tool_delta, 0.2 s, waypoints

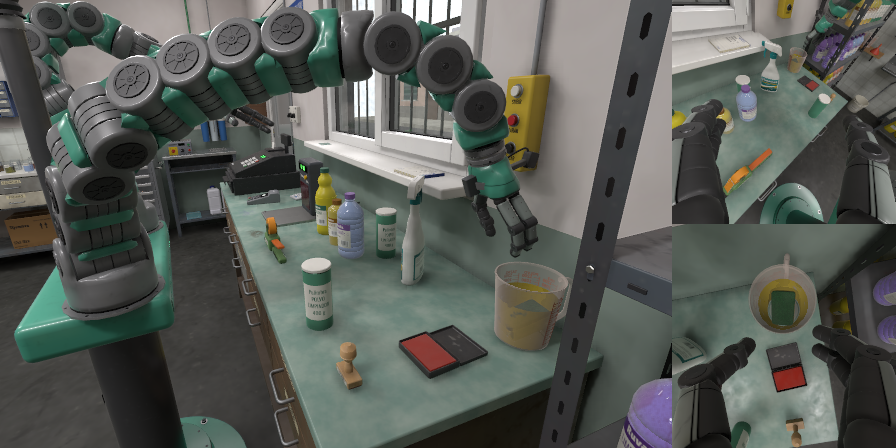R 284 244 586, 33 94 7, 23 0 -97, 63, tips 0 -41 146, 12 39 147, -12 39 147. L -231 66 1015, 76 49 -43, -41 -16 -90, 126, tips 0 75 145, 12 -74 147, -12 -74 147. Camera 464, -1 34 94, 100 4 0

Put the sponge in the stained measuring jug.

done
